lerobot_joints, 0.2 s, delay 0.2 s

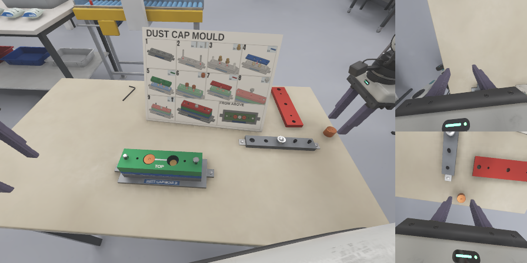R joints 99 79 -103 85 -88 86 -70, 429 -526 59, 0 0 -100, 97 -24 0, 56. L joints 112 74 -103 118 99 -94 -60, 380 339 131, 0 0 -100, 97 -24 0, 70. Torso joints 354. Base. Camera 145 -13 468, 62 -11 -77, -18 -98 0
{"right_j1.pos": 98.8, "right_j2.pos": 78.6, "right_j3.pos": -102.5, "right_j4.pos": 85.5, "right_j5.pos": -87.9, "right_j6.pos": 86.4, "right_j7.pos": -69.6, "right_grip.pos": 44, "left_j1.pos": 112.0, "left_j2.pos": 73.6, "left_j3.pos": -103.1, "left_j4.pos": 117.8, "left_j5.pos": 99.3, "left_j6.pos": -94.1, "left_j7.pos": -60.0, "left_grip.pos": 54, "t1.pos": 354.3, "forward.pos": 0.0, "left.pos": 0.0, "turn_left.pos": 0.0}

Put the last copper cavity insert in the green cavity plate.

{"right_j1.pos": 96.8, "right_j2.pos": 78.4, "right_j3.pos": -103.1, "right_j4.pos": 85.4, "right_j5.pos": -88.1, "right_j6.pos": 83.8, "right_j7.pos": -69.5, "right_grip.pos": 44, "left_j1.pos": 112.0, "left_j2.pos": 73.6, "left_j3.pos": -103.1, "left_j4.pos": 117.8, "left_j5.pos": 99.3, "left_j6.pos": -94.1, "left_j7.pos": -60.0, "left_grip.pos": 54, "t1.pos": 354.3, "forward.pos": -0.2, "left.pos": 0.0, "turn_left.pos": 0.0}
